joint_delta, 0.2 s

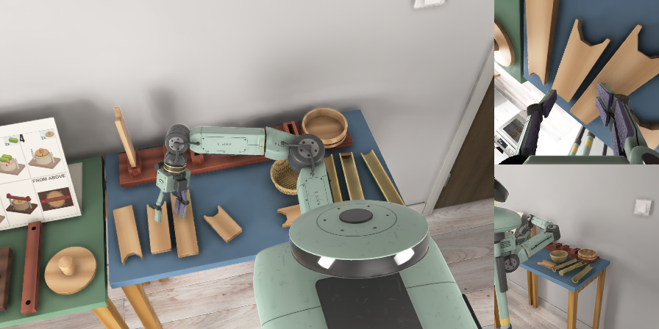R joints 12 107 -86 89 -46 82 48, 577 379 67, -40 29 -87, 40 -80 -45, 68. Torso joints 618. Base. Camera -281 249 1341, 61 -8 -79, -19 -98 -5

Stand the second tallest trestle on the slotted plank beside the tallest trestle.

R482503508505448560650500 B500500500
